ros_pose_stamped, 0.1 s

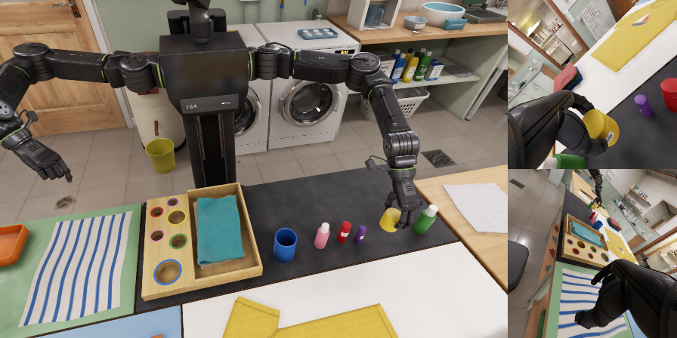R 332 -437 172, 0 0 -100, 57 82 0, 33, tips 13 8 104, 13 70 105, 6 37 62, -8 34 55, -18 33 50. L 605 439 94, 0 0 -100, -100 -1 0, 42, tips 13 -13 104, 20 -67 105, 5 -67 105, -9 -35 47, -18 -35 43. Base. Camera 974 -54 715, -71 18 -69, 23 97 2
right_pose: {position: {x: 0.3323, y: -0.4374, z: 0.1722}, orientation: {x: 0.300, y: 0.954, z: 0.000, w: 0.001}}
right_gripper: {position: 0.0328}
right_thumb: {thumb_x: 0.0127, thumb_y: 0.0081, thumb_z: 0.1044}
right_index: {index_x: 0.0127, index_y: 0.0704, index_z: 0.1052}
right_middle: {middle_x: 0.0056, middle_y: 0.0367, middle_z: 0.0624}
right_ring: {ring_x: -0.0085, ring_y: 0.0341, ring_z: 0.0553}
right_little: {little_x: -0.0182, little_y: 0.0328, little_z: 0.0502}
left_pose: {position: {x: 0.6054, y: 0.4393, z: 0.0941}, orientation: {x: 0.710, y: -0.704, z: 0.001, w: 0.002}}
left_gripper: {position: 0.0416}
left_thumb: {thumb_x: 0.0126, thumb_y: -0.0130, thumb_z: 0.1042}
left_index: {index_x: 0.0204, index_y: -0.0674, index_z: 0.1052}
left_middle: {middle_x: 0.0053, middle_y: -0.0670, middle_z: 0.1052}
left_ring: {ring_x: -0.0087, ring_y: -0.0349, ring_z: 0.0474}
left_little: {little_x: -0.0183, little_y: -0.0352, little_z: 0.0432}
base: {forward: 0.0000, left: 0.0000, turn_left: 0.000}

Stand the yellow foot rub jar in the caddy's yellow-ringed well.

right_pose: {position: {x: 0.3321, y: -0.4377, z: 0.1721}, orientation: {x: 0.300, y: 0.954, z: 0.001, w: 0.001}}
right_thumb: {thumb_x: 0.0128, thumb_y: 0.0075, thumb_z: 0.1045}
right_index: {index_x: 0.0127, index_y: 0.0707, index_z: 0.1053}
right_middle: {middle_x: 0.0056, middle_y: 0.0367, middle_z: 0.0625}
right_little: {little_x: -0.0179, little_y: 0.0328, little_z: 0.0503}
left_pose: {position: {x: 0.5922, y: 0.3959, z: 0.1262}, orientation: {x: 0.676, y: -0.736, z: 0.001, w: 0.002}}
left_gripper: {position: 0.0266}
left_thumb: {thumb_x: 0.0131, thumb_y: -0.0289, thumb_z: 0.1013}
left_index: {index_x: 0.0198, index_y: -0.0605, index_z: 0.1043}
left_middle: {middle_x: 0.0052, middle_y: -0.0579, middle_z: 0.1034}
left_ring: {ring_x: -0.0089, ring_y: -0.0351, ring_z: 0.0472}
left_little: {little_x: -0.0178, little_y: -0.0344, little_z: 0.0438}
